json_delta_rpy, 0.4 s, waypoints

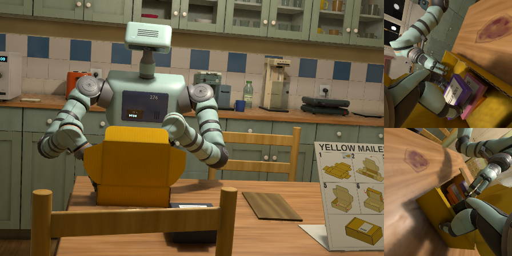R 564 -134 36, 19 2 -98, -9 100 0, 3, tips 16 32 104, 20 48 105, 4 48 104. L 555 5 79, 37 2 -93, -4 100 1, 47, tips 13 -10 104, 18 -69 105, 3 -70 105. Base. Camera 2028 -9 460, -98 11 -14, 10 99 8

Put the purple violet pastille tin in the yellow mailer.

{"right": {"position": {"x": -0.1, "y": 0.0, "z": -0.1}, "grip": 0.00, "thumb": {"thumb_x": 2.8, "thumb_y": 28.0, "thumb_z": -15.0}, "index": {"index_x": -3.0, "index_y": -20.0, "index_z": -10.0}, "middle": {"middle_x": 0.2, "middle_y": -8.5, "middle_z": -4.0}}, "left": {"position": {"x": 2.6, "y": -0.3, "z": -25.9}, "rotation": {"roll": -0.1, "pitch": -1.7, "yaw": 0.0}, "grip": 0.40, "thumb": {"thumb_x": 0.8, "thumb_y": -13.8, "thumb_z": -1.7}, "index": {"index_x": -0.9, "index_y": 10.3, "index_z": -1.1}, "middle": {"middle_x": 0.1, "middle_y": 4.1, "middle_z": -0.7}}, "base": {"forward": 0.0, "left": 0.2, "turn_left": 0.0}}
